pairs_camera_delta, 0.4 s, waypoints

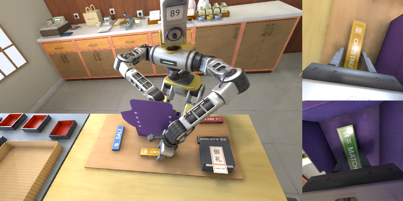R 54 136 842, 14 73 67, -27 68 -68, 35. L 42 251 720, -29 66 69, 13 -68 72, 52. Base. Camera 700, -13 -73 -67

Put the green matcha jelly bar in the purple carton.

R: position x=+0 y=+1 z=+0 rotation rx=+0.2 ry=-0.3 rz=+0.3 grip=-2 | L: position x=+0 y=+0 z=+0
